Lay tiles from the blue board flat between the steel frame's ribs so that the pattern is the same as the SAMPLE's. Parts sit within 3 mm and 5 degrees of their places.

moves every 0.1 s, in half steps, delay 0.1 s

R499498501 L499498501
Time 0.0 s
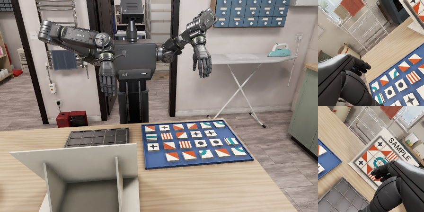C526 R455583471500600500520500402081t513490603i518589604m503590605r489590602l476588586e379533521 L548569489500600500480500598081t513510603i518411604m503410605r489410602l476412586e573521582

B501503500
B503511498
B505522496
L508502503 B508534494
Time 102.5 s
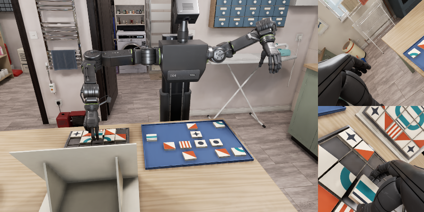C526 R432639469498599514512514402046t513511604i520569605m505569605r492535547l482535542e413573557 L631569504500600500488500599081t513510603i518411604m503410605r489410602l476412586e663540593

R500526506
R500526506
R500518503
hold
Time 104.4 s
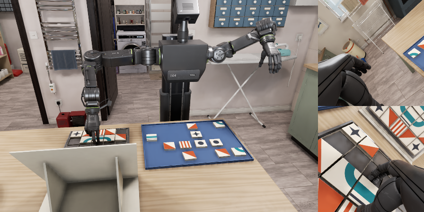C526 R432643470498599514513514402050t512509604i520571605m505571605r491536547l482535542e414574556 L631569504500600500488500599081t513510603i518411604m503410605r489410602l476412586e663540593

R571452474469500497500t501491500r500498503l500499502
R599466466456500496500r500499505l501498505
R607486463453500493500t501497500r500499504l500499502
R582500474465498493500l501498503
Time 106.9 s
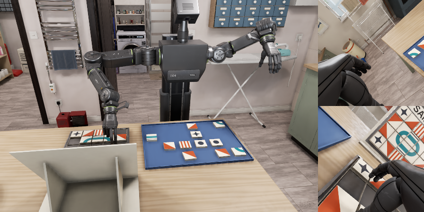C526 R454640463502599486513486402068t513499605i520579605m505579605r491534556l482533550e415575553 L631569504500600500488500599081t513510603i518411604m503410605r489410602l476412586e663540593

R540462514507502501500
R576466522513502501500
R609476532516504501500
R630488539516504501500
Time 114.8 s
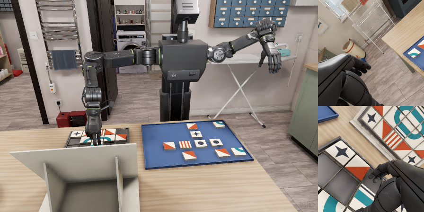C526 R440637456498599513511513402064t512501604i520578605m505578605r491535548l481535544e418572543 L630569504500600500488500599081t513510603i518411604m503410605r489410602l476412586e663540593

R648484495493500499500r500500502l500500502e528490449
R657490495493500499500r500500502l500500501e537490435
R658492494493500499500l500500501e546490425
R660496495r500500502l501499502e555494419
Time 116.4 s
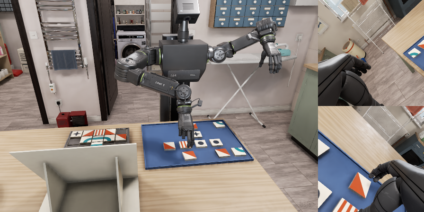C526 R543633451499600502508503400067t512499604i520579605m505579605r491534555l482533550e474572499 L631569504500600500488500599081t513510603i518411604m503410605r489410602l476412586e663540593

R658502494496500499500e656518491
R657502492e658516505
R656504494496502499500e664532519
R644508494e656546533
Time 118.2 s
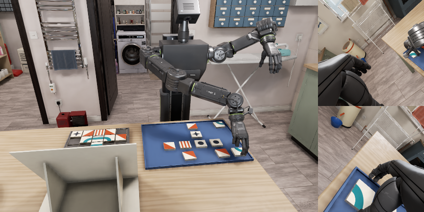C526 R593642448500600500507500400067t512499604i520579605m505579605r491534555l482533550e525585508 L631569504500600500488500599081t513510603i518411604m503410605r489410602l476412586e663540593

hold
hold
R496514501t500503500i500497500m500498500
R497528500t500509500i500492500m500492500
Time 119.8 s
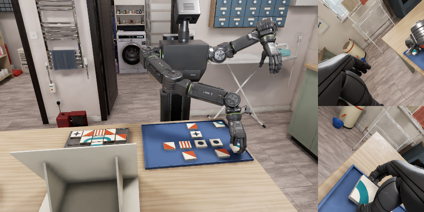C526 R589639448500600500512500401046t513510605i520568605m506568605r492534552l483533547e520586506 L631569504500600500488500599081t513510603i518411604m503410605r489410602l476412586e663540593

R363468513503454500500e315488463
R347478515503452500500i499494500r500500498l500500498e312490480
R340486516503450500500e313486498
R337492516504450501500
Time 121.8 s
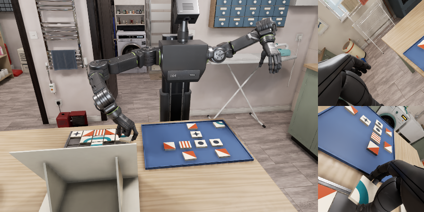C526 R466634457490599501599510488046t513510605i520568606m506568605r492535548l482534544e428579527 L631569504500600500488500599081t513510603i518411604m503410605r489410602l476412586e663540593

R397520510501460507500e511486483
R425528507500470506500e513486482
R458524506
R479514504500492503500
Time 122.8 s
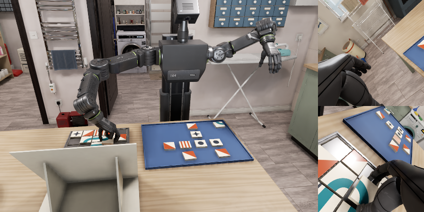C526 R448639459486599499598514511046t513510605i520568606m506568605r492535548l482534544e429578526 L631569504500600500488500599081t513510603i518411604m503410605r489410602l476412586e663540593

R504498501
hold
hold
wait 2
R500512503500498500500
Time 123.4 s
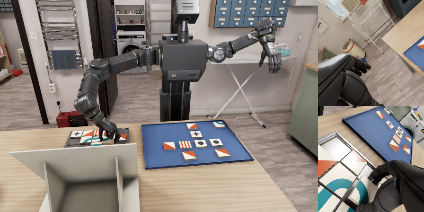C526 R448639459486599499598514511046t513510605i520568606m506568605r492535548l482534544e429578526 L631569504500600500488500599081t513510603i518411604m503410605r489410602l476412586e663540593

R500524503t500512498i500494499m499494499r500501499l500501499e507500493
R500528503e508500489
R501522501
hold
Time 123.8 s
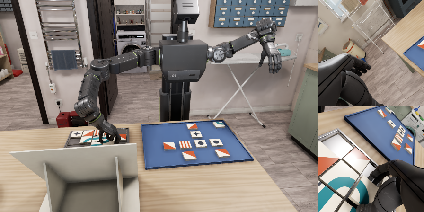C526 R448642459486599499598514512046t512510604i520568605m505568605r492535547l482535543e430578525 L631569504500600500488500599081t513510603i518411604m503410605r489410602l476412586e663540593

hold
R500500503
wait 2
R501500501t500506500i500497500m500497500
Rt500499500i500499500m500499500
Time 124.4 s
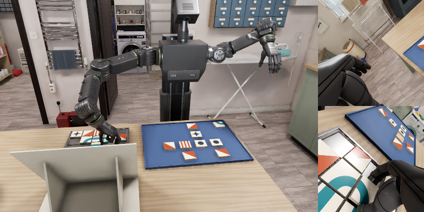C526 R448643459486599499598514512046t512510604i520568605m505568605r492535547l482535543e430578525 L631569504500600500488500599081t513510603i518411604m503410605r489410602l476412586e663540593

Ri500501500m500501500
R500498503t500499500i500502500m500502500
R500490503t500499500i500503500m500503500
R503478503t500498500i500503500m500503500
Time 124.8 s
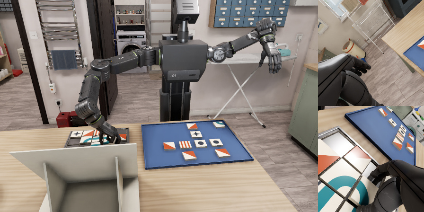C526 R448644459486599499598514512049t512508604i520569605m505570605r492535547l482535543e430578525 L631569504500600500488500599081t513510603i518411604m503410605r489410602l476412586e663540593

R518462507t500492500i500508500m500508500r500500502l500499503
R542450511500500497500t500492500i500508500m500508500r500499503
R574452520500502494500r500498506l500498505
R602462525500502492500r500499505l500500503
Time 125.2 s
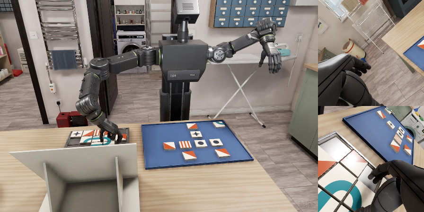C526 R451639459486599498598514512062t512502604i520577605m505576605r492535549l482534545e429576526 L631569504500600500488500599081t513510603i518411604m503410605r489410602l476412586e663540593

R626476532501502490500r500500503l500500503e496490504
R643484535501502490500r500500502e503494497
R651490538501502490500r500500502l501499502e510494487
R654492538501504490500e515498482
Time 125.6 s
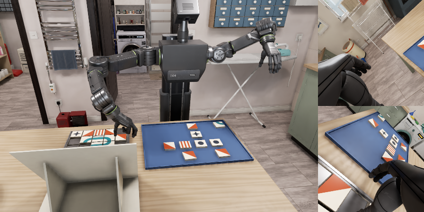C526 R469634463490600499599510511067t512499604i520579605m505579605r492534553l481534548e428574527 L631569504500600500488500599081t513510603i518411604m503410605r489410602l476412586e663540593

R654496538501504490500e525498469
R653498539501504490500r500500501
R654498540501502490500
R654500540
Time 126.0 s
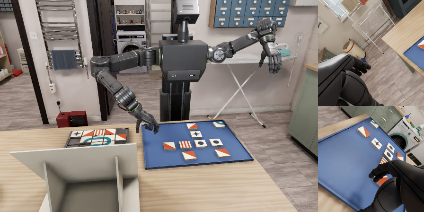C526 R497633470495600499599505509067t512499604i520579605m505579605r492534555l482533550e433574522 L631569504500600500488500599081t513510603i518411604m503410605r489410602l476412586e662540593

R656500539501502493500e561500445
R656502539e570498440
R656504539500504494500e580496439
R653508539e587498440
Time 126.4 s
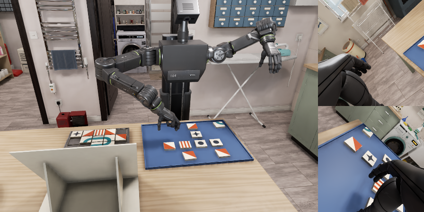C526 R521633475498600500600502508067t512499604i520579605m505579605r492534555l482533550e443573513 L631569504500600500488500599081t513510603i518411604m503410605r489410602l476412586e663540593

R643512535e587496446
R626520532499502496500e590502452
R599534525e576508463
R572544521500502497500e564520473
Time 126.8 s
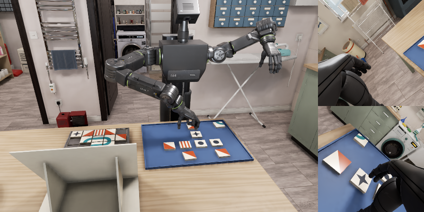C526 R544636481499600500600501507067t512499604i520579605m505579605r492534555l482533550e457573505 L631569504500600500488500599081t513510603i518411604m503410605r489410602l476412586e663540593

R541540513
hold
hold
hold
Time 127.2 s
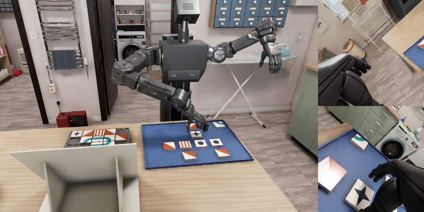C526 R551641483500600500600500506067t512499604i520579605m505579605r492534555l482533550e462576503 L631569504500600500488500599081t513510603i518411604m503410605r489410602l476412586e663540593

hold
hold
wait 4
R499514501t501506500i500494500m500494500
R499528501t501512500i500488500m500489500
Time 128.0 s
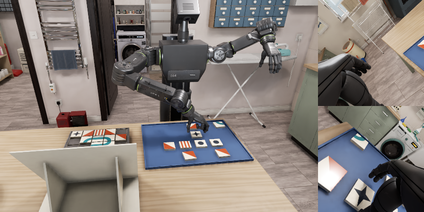C526 R551642483500600500600500506067t512499604i520579605m505579605r492534555l482533550e462576503 L631569504500600500488500599081t513510603i518411604m503410605r489410602l476412586e663540593

R499532501t500509500i500493500m500491500
R499524501t500506500m500498500r500500499
Rt500501500i500498500m500498500r499500500
Rt500502500i500498500
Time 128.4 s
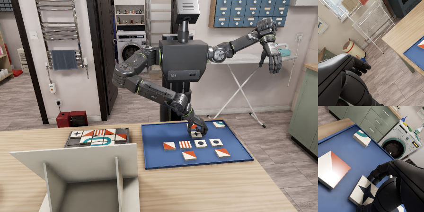C526 R551646482500600500600500506049t513509604i520570605m505571605r492534555l482533550e462578503 L631569504500600500488500599081t513510603i518411604m503410605r489410602l476412586e663540593

Rt500506500i500496500m500496500r500500499
Rt501511499i499494500m500494499r500500497l500500498
R497488503t501512499m500494499l501500498
R493472501t501513499i499493500m500493499
R479450501i500493499r500500498l501501498
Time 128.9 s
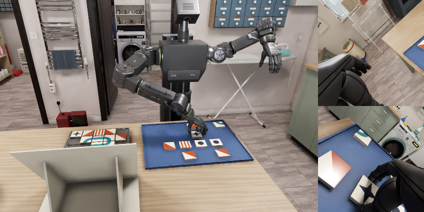C526 R551646483500600500600500506046t513510604i520569606m505569605r491534553l482533548e462578503 L631569504500600500488500599081t513510603i518411604m503410605r489410602l476412586e663540593

R456436504r500500498
R422440507500498500500r500500498l500500498e431468530
R393452509e411472544
R367468509500496503500r500500498l500500498
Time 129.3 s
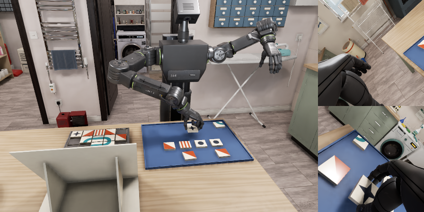C526 R544637483500600500600500506046t513510605i520568605m505568605r492534551l482533546e456574505 L631569504500600500488500599081t513510603i518411604m503410605r489410602l476412586e663540593

R350480509
R343488511501496504500
R340494511501498504500r500501498l500501499
R340496511501496507500e413498588
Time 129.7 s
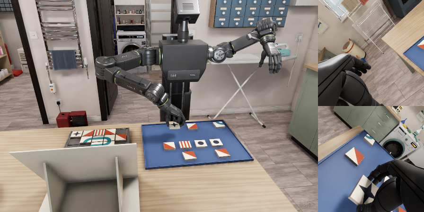C526 R521634484499600499600501508046t513510605i520568605m505568605r492534549l482534544e439573516 L631569504500600500488500599081t513510603i518411604m503410605r489410602l476412586e663540593

R340498511500498508500
R342498512500496508500
R342500512500496508500r500501499l500501499
R340502511500496511500
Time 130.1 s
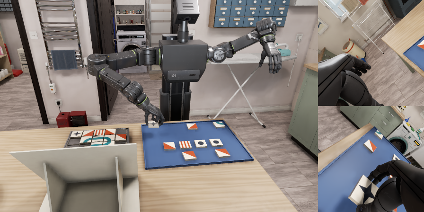C526 R495633485495600499599505509046t513510605i520568605m505568605r492535548l482534544e425573531 L631569504500600500488500599081t513510603i518411604m503410605r489410602l476412586e663540593

R343504511500498511500
R354508510500498511500
R370512509500498511500
R397522507
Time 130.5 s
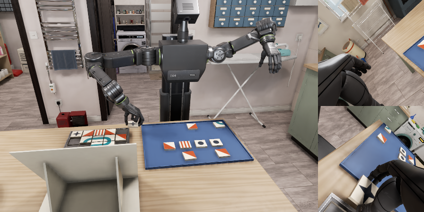C526 R468634487490599498599510511046t513510605i520568605m505568605r492535547l481535543e417573546 L631569504500600500488500599081t513510603i518411604m503410605r489410602l476412586e663540593

R425528505500498508500
R456524504
R479514504
hold
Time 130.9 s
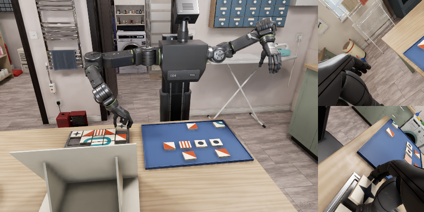C526 R459638487487599498598513511046t513510605i520568605m505568605r492535547l482535543e416574549 L631569504500600500488500599081t513510603i518411604m503410605r489410602l476412586e663540593

hold
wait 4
R503498500
hold
hold
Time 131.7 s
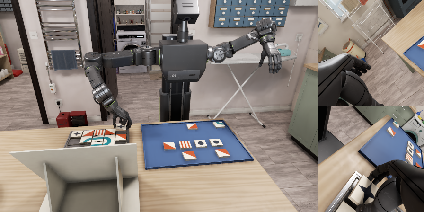C526 R458639487486599498598514512046t513510605i520568605m505568605r492535547l482535543e416574549 L631569504500600500488500599081t513510603i518411604m503410605r489410602l476412586e663540593

hold
hold
R500512503500498500500
R500526503
R500530503
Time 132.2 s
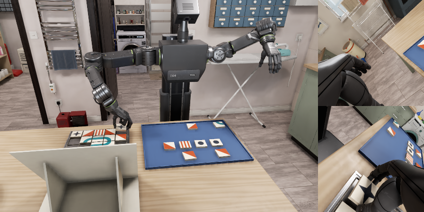C526 R458640487486599498598514512046t513510605i520568605m505568605r492535547l482535543e416574548 L631569504500600500488500599081t513510603i518411604m503410605r489410602l476412586e663540593

R500524503
R501512501
hold
hold
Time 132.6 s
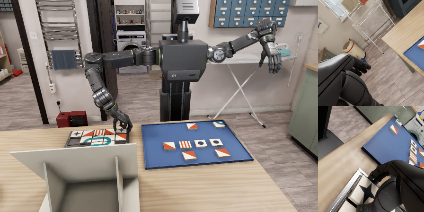C526 R458643487486599498598514512046t513510605i520568605m505568605r492535547l482535543e416575548 L631569504500600500488500599081t513510603i518411604m503410605r489410602l476412586e663540593

hold
R500500503t500507500i500497500m500497500
Rt500501500i500500501m500501500
R500502503t500499500i500501500
R500500503t500499500i500502500m500502500
R501492501t500498500i500503500m500503500
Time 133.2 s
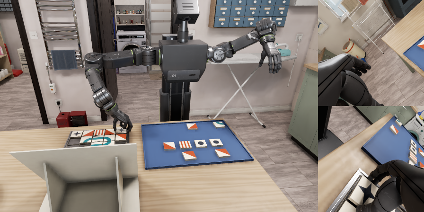C526 R458643487486599498598514512048t513508605i520568605m505568605r492535547l482535543e416575548 L631569504500600500488500599081t513510603i518411604m503410605r489410602l476412586e663540593

R504480501t500498500i500504500m500504500
R521462504t500492500i500511500m500511500r500500502l501498502
R542450508500500497500i500510500m500509500r500499503l500499502e499486499
R574452514501502493500i500507500m500506500r500499506l500498505e503488489
